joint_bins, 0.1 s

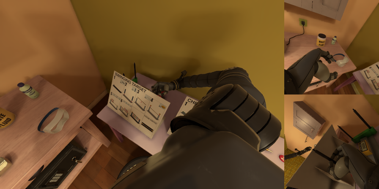R joints 14 68 -59 65 3 83 132, 353 -361 160, -31 95 0, 95 31 0, 1, tips 18 34 107, 19 55 108, 7 45 63, -10 43 56, -22 42 51. L joints 18 105 -56 121 48 13 97, 428 332 277, 20 -79 -58, -97 -25 1, 38, tips 15 -20 124, 24 -73 126, 6 -73 125, -10 -40 66, -21 -39 59. Torso joints 769. Base. Head -40 54. Camera 106 -47 710, 44 -37 -81, -64 -76 0

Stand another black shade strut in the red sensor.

129 126 128 125 127 129 128 1 128 128 128 128 128 128 128 128 128 128 128 128 128 128 128 128 128 128 128 128 128 128 101 128 128 128 128 128 128 128 128 128 128 128 128 128 128 128 128 128 128 128 128 128
